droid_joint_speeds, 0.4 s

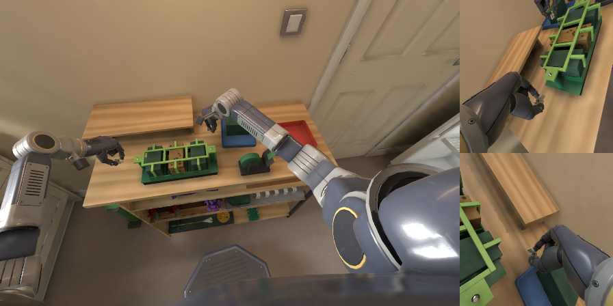R joints 20 49 -56 65 34 -60 8, 634 -86 97, -1 0 -100, 93 38 -1, 4, tips 16 32 124, 16 58 126, 6 44 67, -10 41 59, -21 41 54. L joints 53 49 -59 69 68 -72 -49, 565 284 107, 0 0 -100, -68 74 0, 4, tips 15 -33 124, 16 -58 125, 7 -44 66, -10 -41 59, -22 -40 53. Torso joints 645. Base. Head -16 56. Camera 103 -19 694, 53 -15 -83, -27 -96 0

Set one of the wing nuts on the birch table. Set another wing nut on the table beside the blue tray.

[-0.11, 0.01, 0.03, -0.36, 0.06, 0.27, -0.13, 1.00, 0.000, 0.000, 0.000, 0.000, 0.000, 0.000, 0.000, 0.000, 0.000, 0.000, 0.000, 0.000, 0.000, 0.000, 0.000, 0.05, -0.17, -0.01, -0.07, -0.23, 0.25, 0.19, 1.00, 0.000, 0.000, 0.000, 0.000, 0.000, 0.000, 0.000, 0.000, 0.000, 0.000, 0.000, 0.000, 0.000, 0.000, 0.000, 0.000, 0.000, 0.000, 0.000, 0.00, 0.00]
